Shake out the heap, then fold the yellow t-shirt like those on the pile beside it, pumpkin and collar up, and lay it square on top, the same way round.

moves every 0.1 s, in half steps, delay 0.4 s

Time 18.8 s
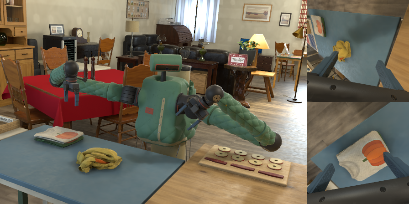C515 R383634729500600500569500428110e332619837 L544626644437576517562562453085e674652680

Le509474508
Le507478504
Le503482502
Le502482501
Le503478502
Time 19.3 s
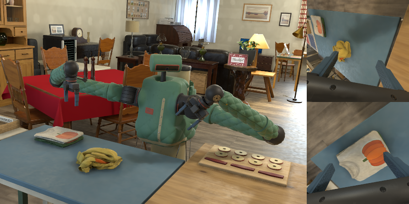C515 R383634729500600500569500428110e332619837 L544626644437576517562562453085e678644684

Le502484501
Re500502493 Le500486500
Re500500493 Le500484500
hold
Re500498493 Le500486500
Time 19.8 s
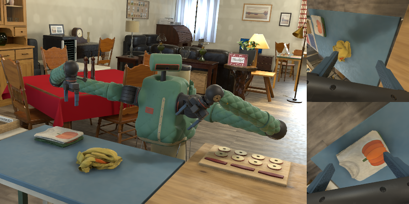C515 R383634729500600500569500428110e332619837 L544626644437576517562562453085e680639686

hold
Le499484502
hold
Le501484503
hold
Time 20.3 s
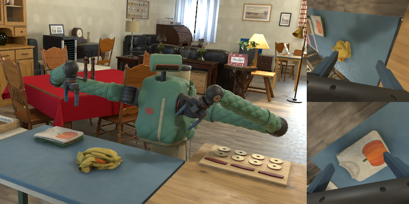C515 R383634729500600500569500428110e332619837 L544626644437576517562562453085e682635688

Le499482502
hold
Le499482502
hold
Le498488499
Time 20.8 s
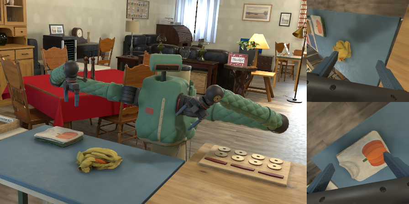C515 R383634729500600500569500428110e332619837 L544626644437576516562562453085e683631689

hold
Le497486498
Le499482502
hold
Le497488498
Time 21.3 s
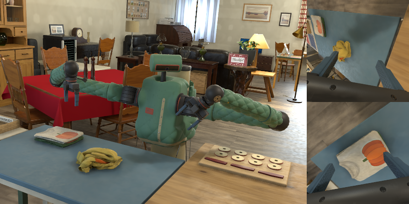C515 R383634729500600500569500428110e332619837 L544626644437576516562562453085e683628691

Le497484498
hold
Le499482502
hold
Le497480501
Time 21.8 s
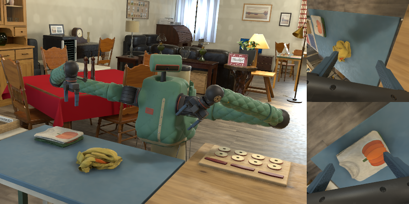C515 R383634729500600500569500428110e332619837 L544626644437576517562563453085e684625692

hold
Le497480501
hold
Le496480499
Le496480499
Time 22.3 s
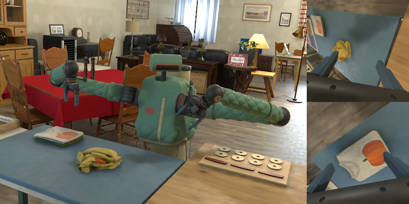C515 R383634729500600500569500428110e332619837 L544626644437576517562562453085e685622693

Le498474503
hold
Le496474502
hold
Le496474502
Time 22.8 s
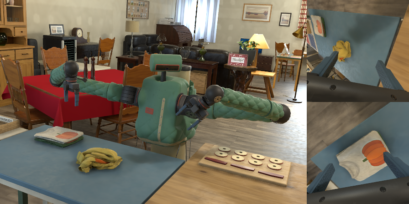C515 R383634729500600500569500428110e332619837 L544626644437575517562563453085e685618695

Le497470505
hold
Le495470504
Le496464507
hold
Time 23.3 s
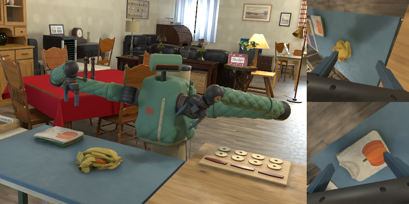C515 R383634729500600500569500428110e332619837 L544626644437575517562563453085e685613697

hold
hold
L501498503501496498500
L502498504501490496500
L502496504501482491500e498498496
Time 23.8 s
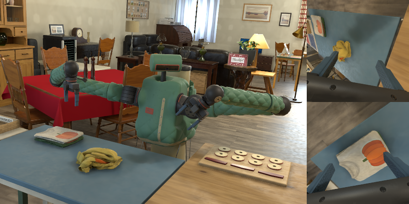C515 R383634729500600500569500428110e332619837 L544626644437575516562562453085e686609698

L502496504502476489500e496504492
L505496503503472488500e494504491
L505496503504470486500e494500491
L504496505503470485500e494494491
L504496505503470485500e493496488
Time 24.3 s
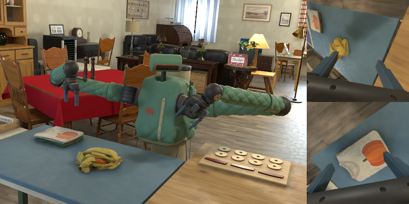C515 R383634729500600500569500428110e332619837 L545626644439579510570560461085e686610698

L504496505504470486500
L507496504504468486500e488494485
L506494506503470485500e488494482
L507496504503470485500e485488483
L507496504504470486500e485486483
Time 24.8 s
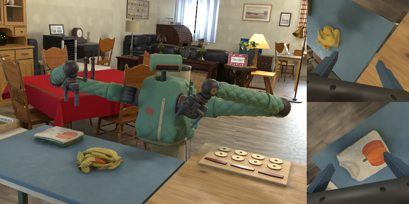C515 R383634729500600500569500428110e332619837 L546625645448586498585551484085e685611697

L506496506504468486500e484490480
L506496506503470485500e483486479
L506496506503470485500
L507494507504470486500
L507494507504470486500
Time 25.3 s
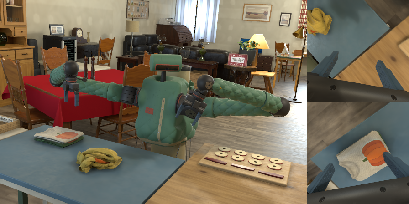C515 R383634729500600500569500428110e332619837 L547625646462592488591540511085e682610693

L507494507502470487500
L507496507503470485500
L507496507503468485500
L507496507504470486500e476460489
L507496507504470486500
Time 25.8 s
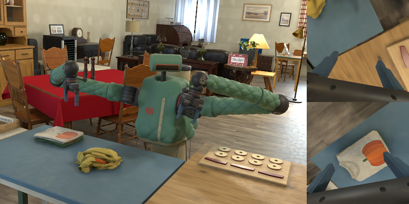C515 R383634729500600500569500428110e332619837 L549624647477596483589527536085e678604690

L507494507504470486500
L509494508503470485500
L509494508503470485500
L508494510503470485500
L506494509504470486500e471460490
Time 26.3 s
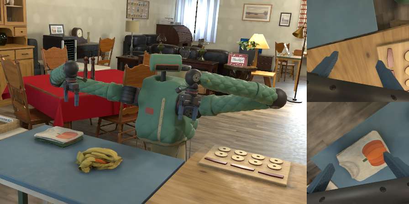C515 R383634729500600500569500428110e332619837 L551624648495598483578515560085e673595688

L508494510504470486500
L508494510503472488500
L504494508501478491500
L504496505502486494500
hold
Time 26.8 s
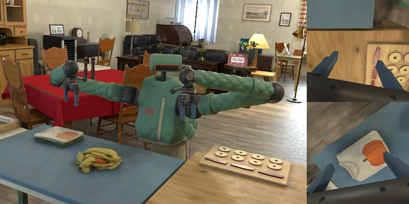C515 R383634729500600500569500428110e332619837 L552623650512598487561504579085e667586687

L503498502501498498500
hold
L502498501
hold
hold
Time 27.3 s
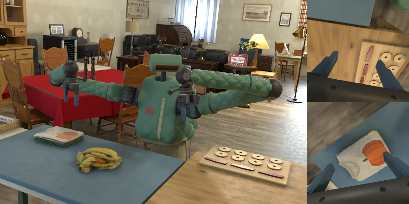C515 R383634729500600500569500428110e332619837 L553623651518598490551500586085e665583686

L489498502500504500500
L472498506502510501500
L447500508502518501500
L428502507503526502497e441458470
L416504507505530503500e431456466
L413506507505532503500e429462462
L415510508505534503500e428472459
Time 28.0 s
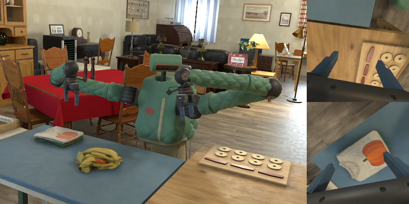C515 R383634729500600500569500428110e332619837 L549623651517598490555499583085e661581684

L419512506505534503500e427476461
L423514504505532503500
L423518504505532503500
L426520503505534503500
L430522501505534503497e433498463
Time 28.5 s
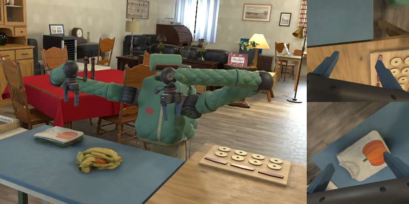C515 R382634729500600500569500428110e332619837 L528625653513599490576497565082e644571676

L432524501507532504500e437500465
L434524502505532503500
L438528499505532503500
L441530499505532503500
L443532498505532503500
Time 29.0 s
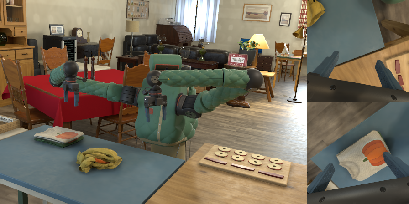C515 R382634729500600500569500428110e332619837 L508630653509599491591496540079e628569667

L443532498505532503500e442518468
L445536497505534503497e442520468
L447536496505532503500e445524468
L450536496505532503500e447528467
L453540495505532503500e446532469
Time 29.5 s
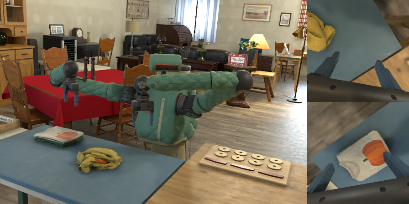C515 R382634729500600500569500428110e332619837 L491639653504600494599496512079e614572659

L455542492505532503500e448536470
L457544493505532503497e450536471
L456556490503530502500e445540471
L459570489502526501500e443544469
L466586489500524500500e448550470
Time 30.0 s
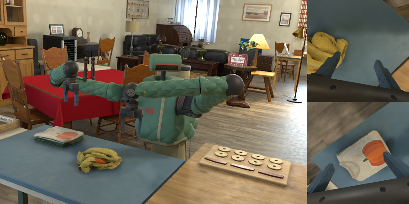C515 R382634729500600500569500428110e332619837 L478649651501600498599498483076e601578652

L476592489499520502500e458552472
L488590492499512502500e470550477
L496584495e474546481
L502564497
L503538499
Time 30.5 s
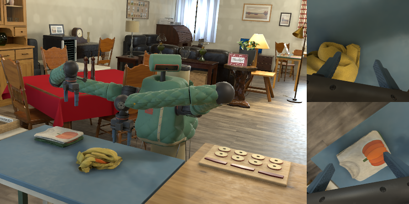C515 R382634729500600500569500428110e332619837 L467667649501600501592499460073e590588646

L503516502
L502504501
L502498501
hold
hold
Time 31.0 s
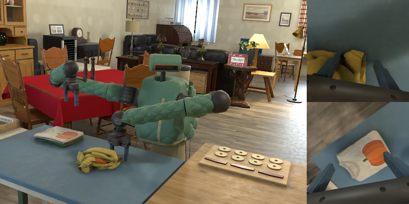C515 R382634729500600500569500428110e332619837 L466684647500600500590500456073e588595643

hold
L503498499
L504498498
hold
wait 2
L502504501
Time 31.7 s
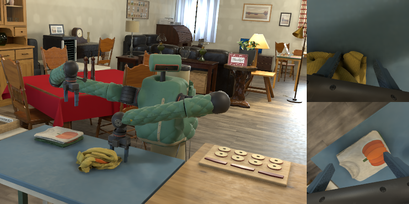C515 R382634729500600500569500428110e332619837 L466684647500600500590500457073e588596643

L502510501
L503508499
hold
hold
hold
hold
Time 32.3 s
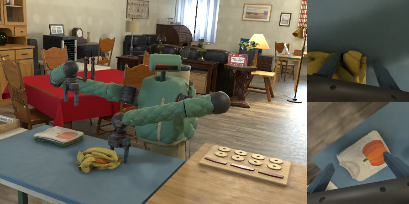C515 R383634729500600500569500428110e332619837 L466685647500600500590500457073e588596643

L503506499499500497489
L503502499
L504500501499500497477
L504500501
L504500501498500499490
L503500502498500499490
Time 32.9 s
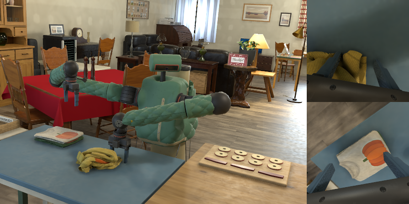C515 R382634729500600500569500428110e332619837 L466685647499600501590501456067e588597643

L503500502498500499497
hold
hold
hold
L504500501501500498490
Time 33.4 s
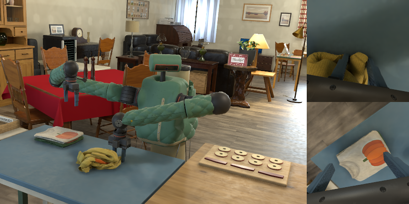C515 R382634729500600500569500428110e332619837 L466685647499600500590500456040e588596643

hold
L503500499500500500497
hold
hold
L504500501498500499490
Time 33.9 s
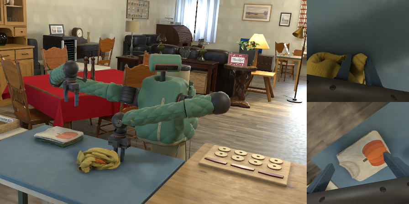C515 R382634729500600500569500428110e332619837 L466685647500600500590500456028e588596643

hold
L503500502501500498497
hold
L503500499500500500500
hold
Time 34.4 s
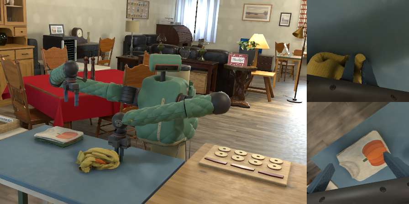C515 R382634729500600500569500428110e332619837 L466685647500600500590500456015e588596643

L502500501500500500494
L502500501500500500494
hold
hold
hold
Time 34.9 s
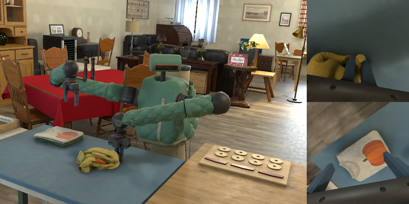C515 R382634729500600500569500428110e332619837 L466685647500600500590500456007e588596643

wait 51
L503488499
L501470498e491488503
L499442497e493476507
L497420498e493470510
L496406495e495468511
L496400492e492468512
L497402493e492468512
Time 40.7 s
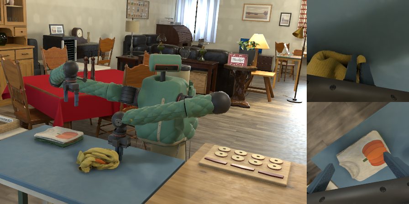C515 R382634729500600500569500428110e332619837 L465681647500600500590500456007e588593644

L497400493e491468513
L498400492497500501500e493466514
L497398491493500503500e494466516
L497398491489500505500e496464517
L497402491487500506500e498464518
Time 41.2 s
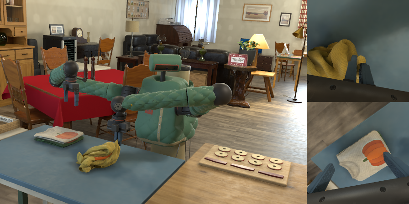C515 R382634729500600500569500428110e332619837 L464658645500600500590500456007e590583648

L497400491486500507500e497462519
L498400489486500507500e497464519
L498400489486500507500e497466519
L496400488486500507500e494466520
L496398488486500507500e491466521
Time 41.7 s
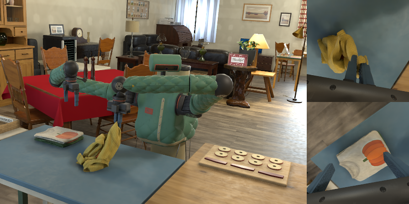C515 R382634729500600500569500428110e332619837 L463633642497600492590500456007e591572654

L498400489486500507500e491468521
L498398489484500506500e491468521
L498402492486500507500e488470518
L498398489486500507500e488468521
L499400487486498507500e487470520
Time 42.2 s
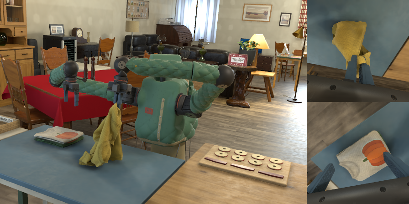C515 R382634729500600500569500428110e332619837 L461608639490598480590500456007e593562660

L498398489483498508500e485472519
L498398489483500508500e484472521
L499398490486500507500e484472521
L501400488486500507500e482474519
L501398488486500507500e479474520
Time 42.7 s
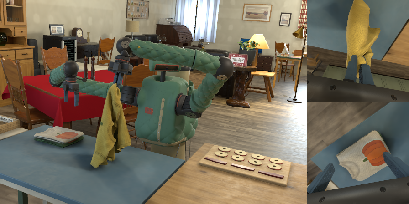C515 R382634729500600500569500428110e332619837 L460582636485594468590500457007e592554667

L499400490486500507500e477474521
L499402490486500507500e477474521
L499408490486500507500e476478518
L503430492489500505500e481486511
L502454497492500504500
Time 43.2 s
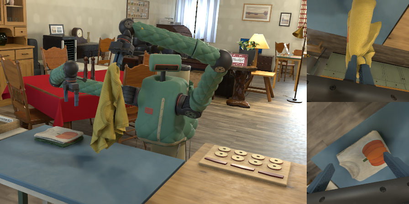C515 R382634729500600500569500428110e332619837 L459557633479588457590500456007e590546673

L502476497
hold
hold
hold
hold
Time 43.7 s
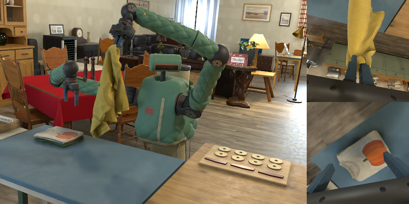C515 R382634729500600500569500428110e332619837 L458539631475582449590500456007e588541677

hold
L505498503
hold
hold
hold
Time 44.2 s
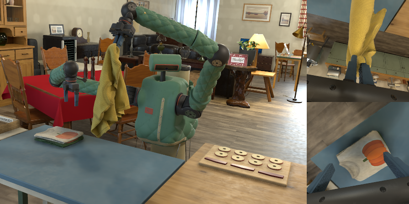C515 R382634729500600500569500428110e332619837 L458539631475582449590500456007e588541677

hold
hold
hold
hold
hold
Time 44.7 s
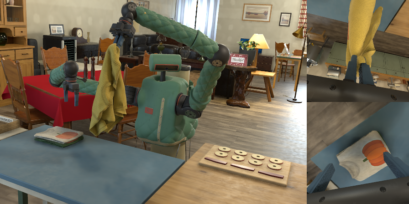C515 R382634729500600500569500428110e332619837 L458539631475582449590500456007e588541677

hold
hold
hold
hold
hold
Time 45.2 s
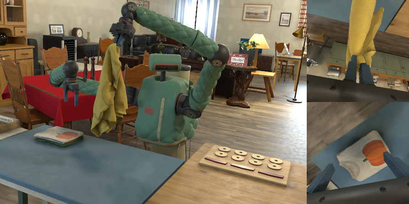C515 R382634729500600500569500428110e332619837 L458539631475582449590500456007e588541677

hold
hold
hold
hold
hold
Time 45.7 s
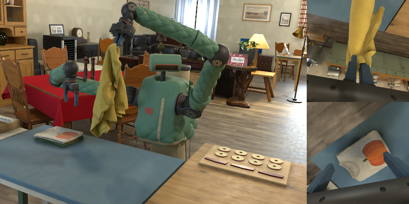C515 R382634729500600500569500428110e332619837 L458539631475582449590500456007e588541677

hold
hold
hold
hold
hold
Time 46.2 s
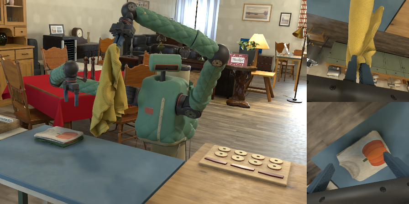C515 R382634729500600500569500428110e332619837 L458539631475582449590500456007e588541677

hold
hold
hold
hold
hold
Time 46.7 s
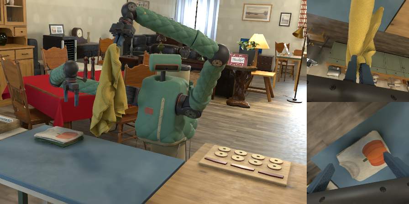C515 R382634729500600500569500428110e332619837 L458539631475582449590500456007e588541677

hold
hold
R504496498497496501500 L503496502500502500500
R504494491493492500500 L503496502500506500500
R505492482487486498500 L503498502500514500500
